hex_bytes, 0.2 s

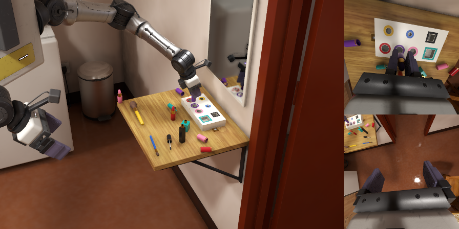R -270 697 866, 62 74 28, 37 4 -93, 94. L 106 1074 1650, 32 94 12, 36 0 -93, 20. Base. Camera 2016, 0 58 81, 100 -1 0

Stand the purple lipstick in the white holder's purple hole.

8008008008008008000007F57DD8AA80A7F27CED15800800800
